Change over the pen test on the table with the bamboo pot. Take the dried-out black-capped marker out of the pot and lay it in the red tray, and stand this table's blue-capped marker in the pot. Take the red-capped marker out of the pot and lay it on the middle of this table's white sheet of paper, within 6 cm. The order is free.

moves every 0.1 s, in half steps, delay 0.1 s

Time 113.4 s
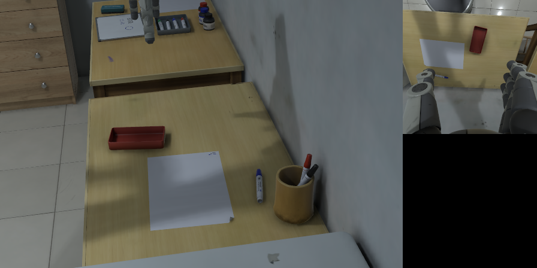C531 R459633617500600500484500599152t500408676i530590678m500590678r470590678e383544557

hold
Ri500503499r500503499
Ri500513494r500513494
Ri500520490r500520490
Ri500527483r500527483
Ri500521485r500521485
Ri500513490r500513490
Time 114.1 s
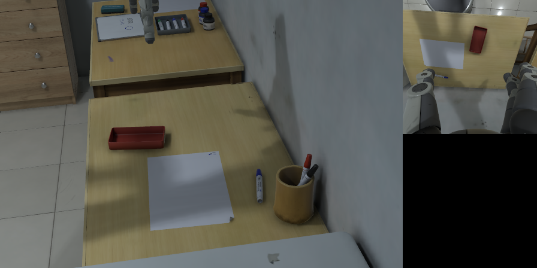C531 R459633617500600500484500599152t500407676i530615665m500590678r470615665e383544557

Ri500507494r500507494
hold
Rt500501500i500501499m500499500r500501499
R507504495499506498500t500509500m500491500
R514510488498516497500t500512500m500488500
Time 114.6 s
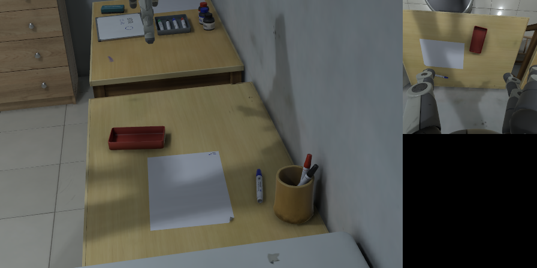C531 R459633617500600500485500599152t500408676i530625657m500589678r470625657e383544557

R528520478497532492500t500511499m500489499
R545528466495550486500t500509499m500490499
R553536458497560482500t500507500m500489500
R555538456498562480500t500507500m500488500
R557538455498564477500t500507500m500488500
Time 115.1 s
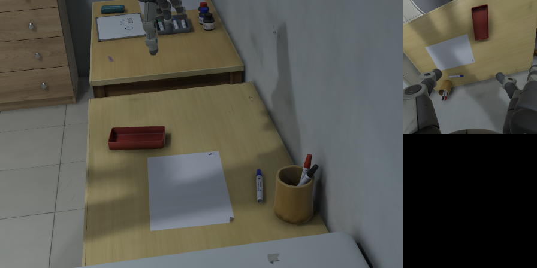C531 R470640608510599495528502596122t500424676i530625657m500569678r470625657e384545559

R557540455500564476500t500507500m500488500
R557538455503562473500t500508500m500488500
R557538452505562472500t500508499m500488500
R557538455506560471500t500509499m500488500
R558540457507560468500t500509500m500488500
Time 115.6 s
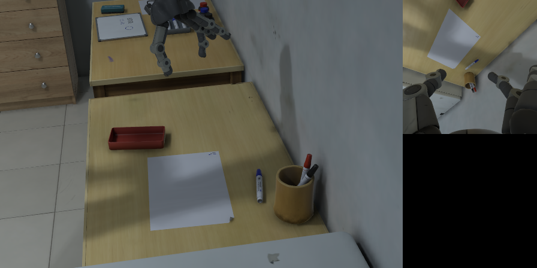C531 R487651595527595485578488562092t500435676i530625657m500551678r470625657e386548563

R557540455510558466500t500510500m500488500
R557538455512556465500t500510500m500488500
R557540455513556464500t500510500m500488500
R556540458518556463500t500511500m500488500
R556540458520552462500t500512500m500489500
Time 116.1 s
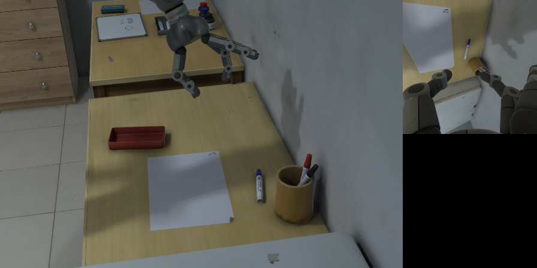C531 R503662583544586474590456509060t500448676i530625657m500532678r470625657e390554572

R557540455520550459500t500512500m500495500
R557540455523550459500t500512500m500496500
R557540455524548458500t500512500
R558540454528546456500t500512500
R557540455529546455500t500501500m500498500
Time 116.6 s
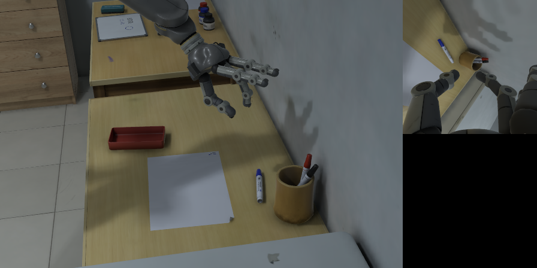C531 R519673570560572466559431458035t500466676i530625657m500524678r470625657e394568587

R557540455530544456500t500506498i500497503m500489496r500497503
R559542456532540455500t500505500i500500499m500499500r500500499
R560542453534538454500t500505500m500503501
R559542456537536455500t500503501i500501499r500501499
R557540455538534456500t500504499i500502498m500494498r500502498
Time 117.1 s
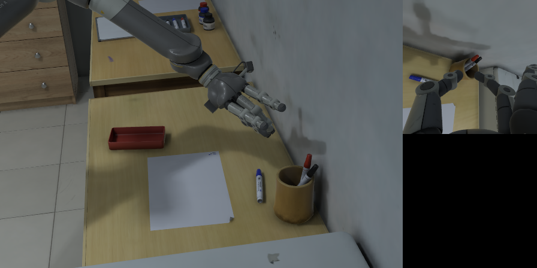C531 R536683557571557459505437422025t500473676i530621660m500521678r470621660e400595602

R557540455538532456500t500502500i500503497m500501500r500503497
R547534462531524464500t500501500i500505496r500505496
R532524475520516473500
R515512487511508485500i500504496r500504496
R505506497505502494500i500501499r500501499
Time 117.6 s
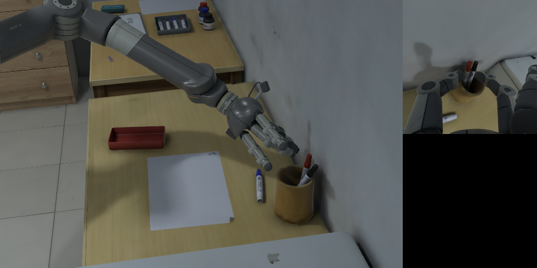C531 R548692547577545455469465411024t500475676i530624657m500522678r470624657e407621605

hold
hold
R500500497
R504500495497496502500
R510502490496494505500
R518506487497492507500
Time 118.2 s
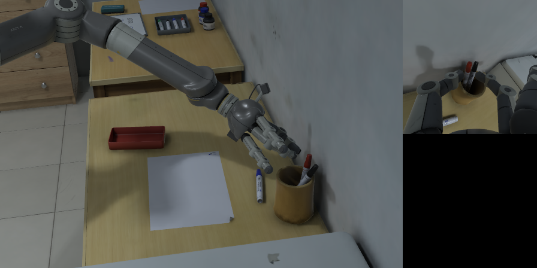C531 R549692547578544456470466411024t500475676i530625657m500523678r470625657e408623604

R524510485499490506500
R526512484498492504500
R522512487
R519512492501498502500
R514510492t500504500m500496500
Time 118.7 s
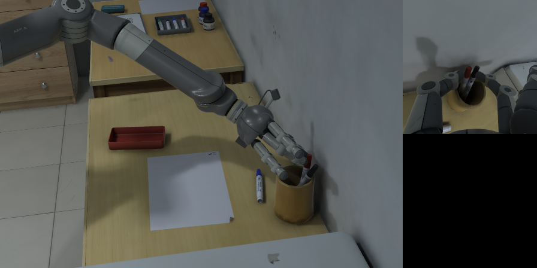C531 R555695543579547460477463410024t500475676i530625657m500523678r470625657e415621597

R510504493
R505502497t500504500m500495500
R503500500t500504500m500495500
Rt500504500m500495500
Rt500504500m500495500
